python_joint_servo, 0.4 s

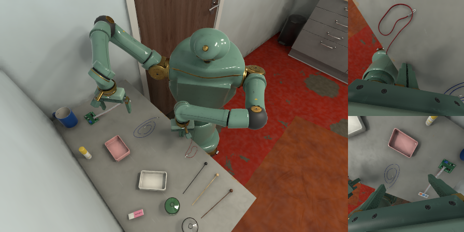R joints 21 132 8 113 164 -100 53, 423 -382 212, 0 0 -100, 0 -100 0, 110. L joints 120 -2 -99 102 -108 93 -94, 403 -81 19, 0 0 -100, 20 -98 0, 2. Torso joints 163. Camera 886 -51 876, -57 -8 -82, -15 99 0
right.servo_j([0.364, 2.310, 0.137, 1.964, 2.869, -1.754, 0.920])
right.gripper.move(0.110)
left.servo_j([2.099, -0.038, -1.733, 1.783, -1.877, 1.629, -1.644])
left.gripper.move(0.002)
torso.move(0.163)

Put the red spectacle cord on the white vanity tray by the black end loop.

right.servo_j([0.239, 2.339, 0.162, 1.903, 2.871, -1.725, 0.878])
left.servo_j([2.100, -0.041, -1.790, 1.734, -1.793, 1.554, -1.683])
left.gripper.move(0.000)
torso.move(0.209)
